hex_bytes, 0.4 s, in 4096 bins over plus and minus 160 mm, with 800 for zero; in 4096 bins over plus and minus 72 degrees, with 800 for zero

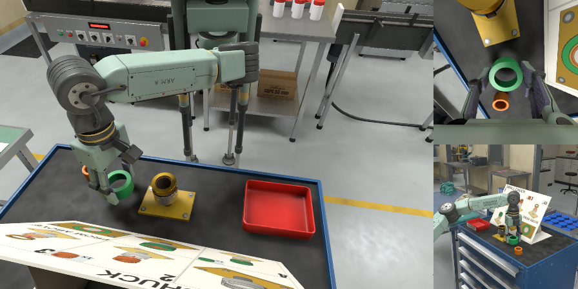R -204 464 334, 0 100 0, -43 0 -90, 57. Base. Camera 504, 1 71 70, 100 -2 0

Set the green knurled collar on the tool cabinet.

8048068BC8028018176A9800800800
